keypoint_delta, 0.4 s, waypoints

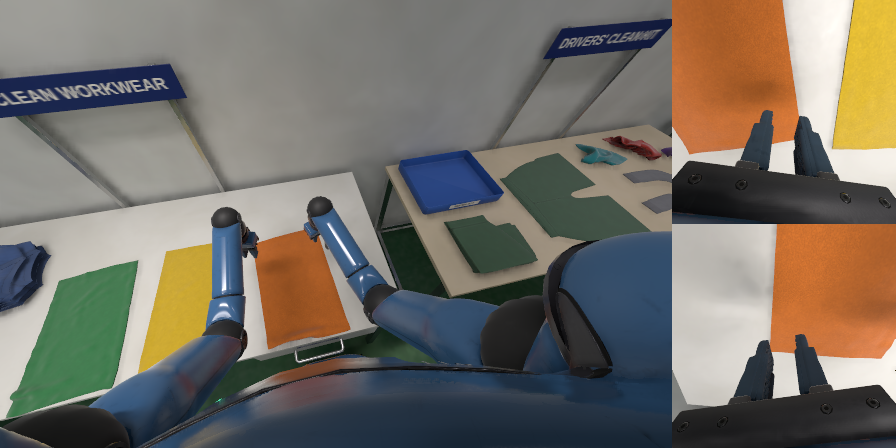R -68 766 480, -9 98 19, -83 3 -56, 27. L -312 767 405, -1 100 5, -100 -1 3, 26. Base. Head -12 55. Camera 1751, 0 82 57, 100 0 0

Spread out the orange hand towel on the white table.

R472480574494496508496495522 L480479579501499496491499511 B500500500
